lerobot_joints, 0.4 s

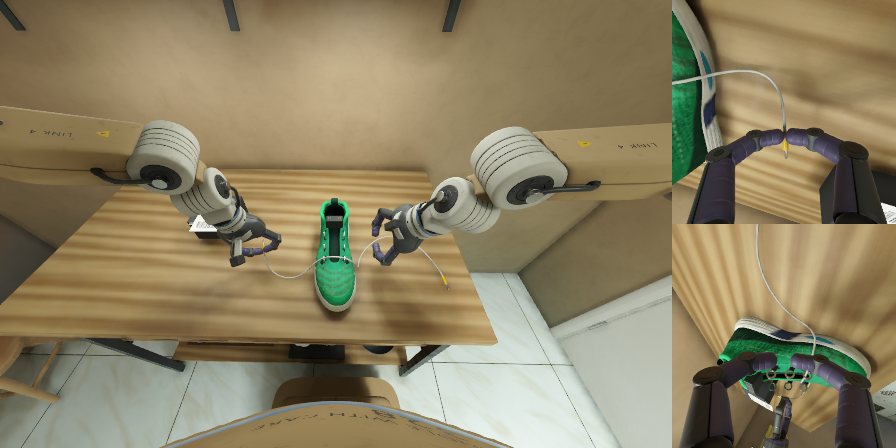R joints 101 30 -102 120 -55 -20 -9, 423 -88 106, 39 39 -84, -91 1 -41, 13, tips 0 -15 130, 0 14 131. L joints 107 28 -116 108 -57 -1 91, 426 176 59, 19 -16 -97, -20 96 -20, 1, tips 0 10 130, 0 -8 131. Torso joints 453. Base. Head 0 48. Camera 105 0 520, 67 0 -75, 0 -100 0
{"right_j1.pos": 101.1, "right_j2.pos": 30.1, "right_j3.pos": -102.1, "right_j4.pos": 119.7, "right_j5.pos": -55.0, "right_j6.pos": -19.5, "right_j7.pos": -8.9, "right_grip.pos": 10, "right_thumb_x.pos": 0.0, "right_thumb_y.pos": -15.3, "right_thumb_z.pos": 129.9, "right_index_x.pos": 0.0, "right_index_y.pos": 14.4, "right_index_z.pos": 130.9, "left_j1.pos": 107.4, "left_j2.pos": 28.4, "left_j3.pos": -115.9, "left_j4.pos": 107.6, "left_j5.pos": -57.2, "left_j6.pos": -1.3, "left_j7.pos": 90.8, "left_grip.pos": 1, "left_thumb_x.pos": 0.0, "left_thumb_y.pos": 9.6, "left_thumb_z.pos": 130.1, "left_index_x.pos": 0.0, "left_index_y.pos": -7.7, "left_index_z.pos": 130.7, "t1.pos": 453.2, "forward.pos": 0.0, "left.pos": 0.0, "turn_left.pos": 0.0, "pan.pos": -0.1, "tilt.pos": 48.0}

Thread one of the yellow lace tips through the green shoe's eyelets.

{"right_j1.pos": 103.7, "right_j2.pos": 18.6, "right_j3.pos": -102.0, "right_j4.pos": 114.8, "right_j5.pos": -59.1, "right_j6.pos": -18.3, "right_j7.pos": 1.1, "right_grip.pos": 11, "right_thumb_x.pos": 0.0, "right_thumb_y.pos": -15.4, "right_thumb_z.pos": 129.9, "right_index_x.pos": 0.0, "right_index_y.pos": 14.4, "right_index_z.pos": 130.1, "left_j1.pos": 108.1, "left_j2.pos": 28.1, "left_j3.pos": -117.9, "left_j4.pos": 113.1, "left_j5.pos": -49.1, "left_j6.pos": -9.5, "left_j7.pos": 52.3, "left_grip.pos": 0, "left_thumb_x.pos": 0.0, "left_thumb_y.pos": 6.4, "left_thumb_z.pos": 127.3, "left_index_x.pos": 0.0, "left_index_y.pos": -1.6, "left_index_z.pos": 127.5, "t1.pos": 453.3, "forward.pos": 0.0, "left.pos": 0.1, "turn_left.pos": 0.0, "pan.pos": -0.1, "tilt.pos": 47.8}
